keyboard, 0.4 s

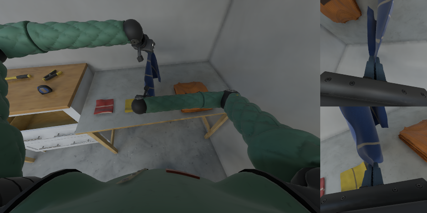R -87 558 509, 9 55 83, 99 0 -10, 2. L -63 323 658, 25 72 65, -94 1 35, 2. Base. Head 0 53. Camera 1554, 0 80 60, 100 0 0

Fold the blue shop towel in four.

R> d25 r15 s29 k10 q3 x2 L> d8 f18 w10 k8 q6 j3 z2
